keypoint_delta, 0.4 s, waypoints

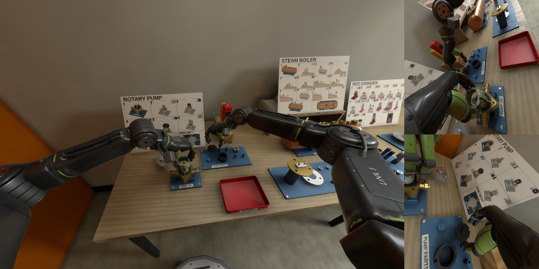R 64 477 497, 1 100 1, -83 0 56, 47, tips 15 16 124, 23 77 125, 7 77 125, -10 40 66, -21 39 60. L -73 433 343, 0 100 0, -76 0 -65, 45, tips 15 -15 124, 24 -75 125, 6 -75 125, -10 -41 57, -22 -40 52. Base. Head -8 40. Camera 561, 0 65 76, 100 0 0

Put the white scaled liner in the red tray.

R540484491474501480526501515t500501500i501499500m499498500r500500501l501500500 L560485483515499507488499492t501487498i499507499m500506498r500500500l500500500 B500500500
